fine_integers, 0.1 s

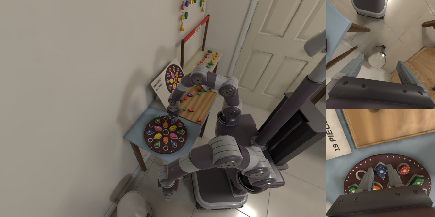R 402 -327 45, 0 0 -100, -85 53 0, 40. L 467 195 134, 0 0 -100, 0 100 0, 94. Base. Camera 455 405 1030, 2 -65 -76, -100 2 -5
40224,-32750,4492,-15235,27447,-17,3972,46667,19468,13369,0,-31391,-20,9400,0,0,0

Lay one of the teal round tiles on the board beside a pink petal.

39431,-33515,6487,-15242,27461,13,3972,46635,19483,13384,0,-31405,-10,9400,11,4,5
